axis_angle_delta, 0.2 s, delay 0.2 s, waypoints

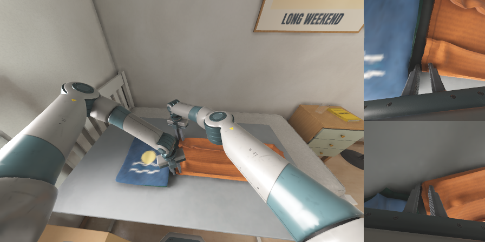R 710 70 15, -5 -15 -99, -35 -92 16, 23. L 467 68 16, 6 -16 -99, 34 -93 17, 23. Base. Camera 139 10 666, 76 7 -65, 9 -100 0

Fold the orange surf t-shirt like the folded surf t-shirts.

right position: -0.2 -0.6 -0.3; rotation: -0.94 0.34 -0.03 1.1; gripper: 1.3
left position: 0.3 -0.6 -0.1; rotation: -0.94 -0.24 0.25 2.0; gripper: 1.3
base: 0.0 0.0 0.0
